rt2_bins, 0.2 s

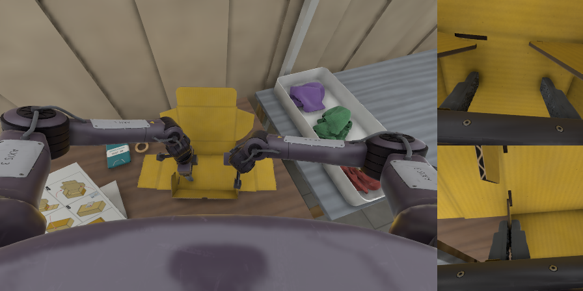R 455 -75 848, 47 -1 -88, 2 100 0, 3. L 425 119 795, 0 -10 -100, 100 -2 0, 80. Base. Head 0 60. Camera 116 -1 1538, 50 0 -86, 0 -100 0

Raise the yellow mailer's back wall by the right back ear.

0 122 128 122 129 120 126 255 130 128 139 128 128 128 70 128 128 128 128 128
